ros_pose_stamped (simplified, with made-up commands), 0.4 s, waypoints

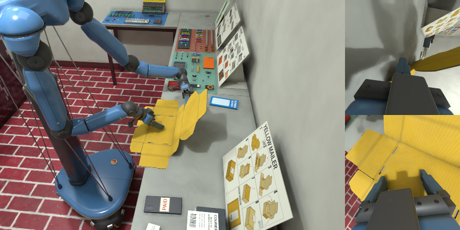R 455 42 821, 52 42 -74, 62 -78 0, 94. L 629 173 843, 29 -84 -45, -5 -49 87, 0. Base. Camera 656 -957 1773, -8 74 -66, 99 11 0
right_pose: {position: {x: 0.4553, y: 0.0418, z: 0.8210}, orientation: {x: -0.881, y: -0.307, z: -0.340, w: 0.121}}
right_gripper: {position: 0.0939}
left_pose: {position: {x: 0.6289, y: 0.1733, z: 0.8434}, orientation: {x: 0.851, y: 0.054, z: 0.137, w: 0.504}}
left_gripper: {position: 0.0000}
base: {forward: 0.0000, left: 0.0000, turn_left: 0.000}

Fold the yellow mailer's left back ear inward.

right_pose: {position: {x: 0.4541, y: 0.0422, z: 0.8089}, orientation: {x: -0.886, y: -0.303, z: -0.325, w: 0.133}}
right_gripper: {position: 0.0940}
left_pose: {position: {x: 0.5869, y: 0.1775, z: 0.8492}, orientation: {x: 0.880, y: 0.064, z: 0.143, w: 0.448}}
base: {forward: -0.0001, left: 0.0000, turn_left: 0.000}
